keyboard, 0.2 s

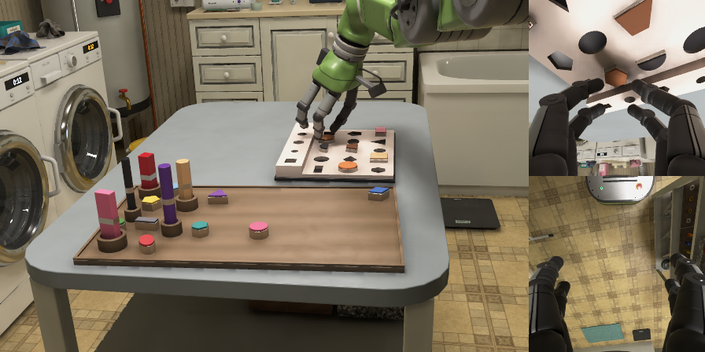R 554 274 769, 0 100 0, -94 0 34, 126, tips 18 -74 147, 18 74 147, -18 74 147, -18 -74 147. L 84 354 1146, -32 91 28, -65 0 -76, 32, tips 18 25 146, 18 -24 146, -18 -23 146, -18 23 146. Base. Camera 401, -2 37 93, 100 5 0

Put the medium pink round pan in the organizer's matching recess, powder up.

L> a9 r25 s25 q7 z2
